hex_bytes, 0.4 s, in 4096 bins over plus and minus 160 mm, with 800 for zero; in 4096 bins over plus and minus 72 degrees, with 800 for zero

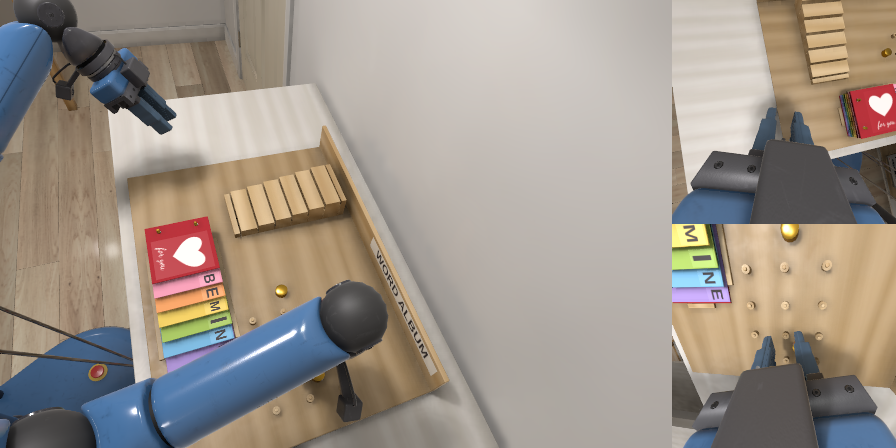R 41 631 177, -17 98 7, 86 11 49, 30. L -244 548 577, 57 82 0, 0 0 -100, 24. Base. Camera 692, 12 82 56, 99 -14 0

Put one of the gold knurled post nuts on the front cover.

6D68B87F176B72D6F4AEB800800800800800800BF2800800800
